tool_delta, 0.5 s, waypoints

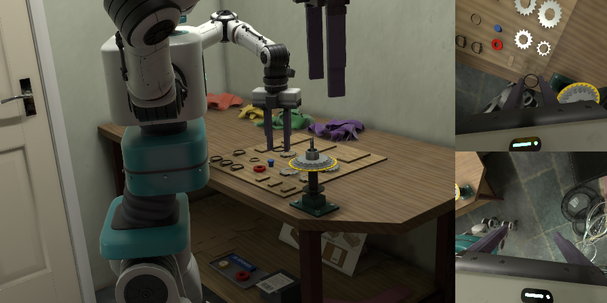R 140 190 884, 0 100 0, 6 0 -100, 128. L 105 511 1535, -1 100 1, 91 1 -41, 40. Base. Camera 650, -3 32 95, 100 8 0

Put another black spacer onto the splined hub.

R500500500 L433599418500499500490 B500500500
